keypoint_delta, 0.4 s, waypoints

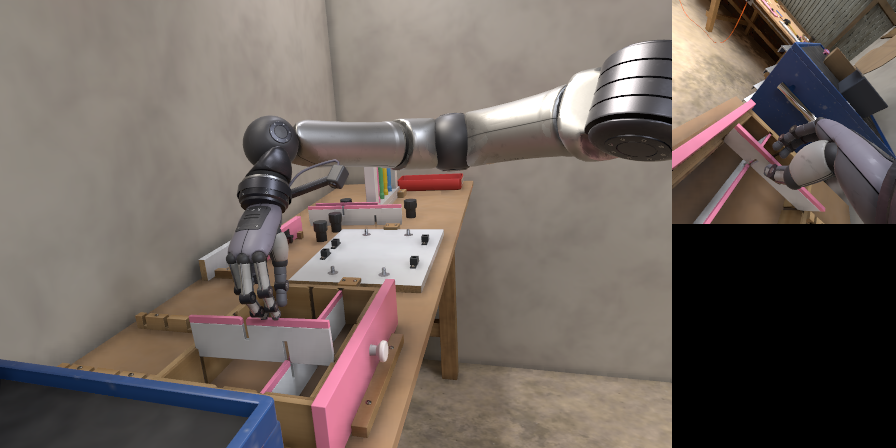R -93 226 500, 9 99 -4, -34 0 -94, 19, tips 12 24 105, 20 55 106, 5 55 105, -9 34 55. Base. Camera 1135, -3 27 96, 100 10 0

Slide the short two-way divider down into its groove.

R529497497480500521478503512t500499500i500500500m500500500r500500499 B500500500
